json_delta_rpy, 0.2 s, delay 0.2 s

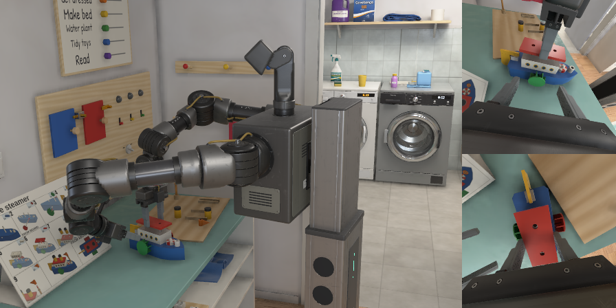R 512 62 112, 0 0 -100, -15 -99 0, 57. L 529 181 103, -13 -84 -53, -99 15 0, 76. Base. Camera -526 1385 792, 46 -85 -26, -88 -48 -2

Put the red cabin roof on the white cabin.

{"right": {"position": {"x": 0.9, "y": 0.1, "z": -5.2}, "grip": 0.43}}
